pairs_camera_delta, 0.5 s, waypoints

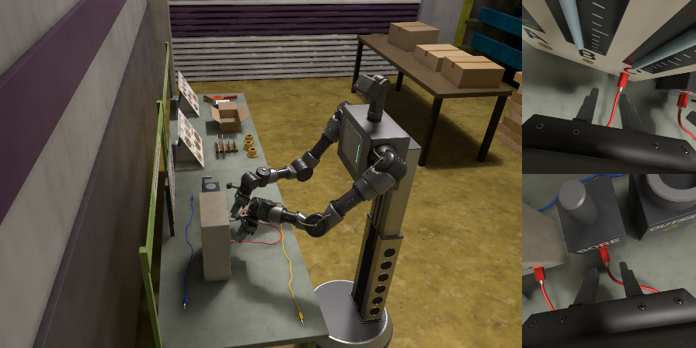R -145 204 2174, -44 82 37, -11 -46 88, 36. L -104 304 2010, -47 76 45, -24 -60 76, 36. Base. Camera 1429, 2 -84 -54

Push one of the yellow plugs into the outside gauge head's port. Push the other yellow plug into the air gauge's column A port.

R: position x=+80 y=-32 z=+46 rotation rx=-5.8 ry=+26.6 rz=+14.0 | L: position x=+103 y=+79 z=-120 rotation rx=+4.6 ry=-27.2 rz=-14.6
